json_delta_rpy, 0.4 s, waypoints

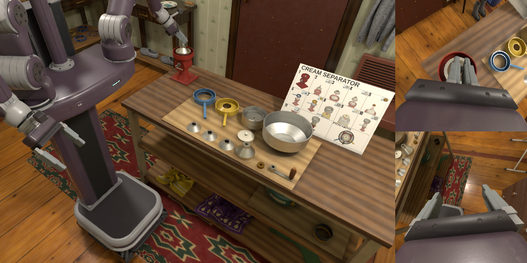R 268 -252 310, 64 24 -73, 35 -94 0, 94. L 0 700 252, 49 42 -76, 65 -76 0, 11. Base. Camera 901 -514 933, -41 61 -68, 83 56 1

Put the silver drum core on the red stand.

{"right": {"position": {"x": 0.0, "y": 0.1, "z": 0.1}}, "left": {"position": {"x": 1.2, "y": -0.5, "z": -1.2}, "rotation": {"roll": 0.3, "pitch": 0.4, "yaw": -13.1}, "grip": 0.00}}
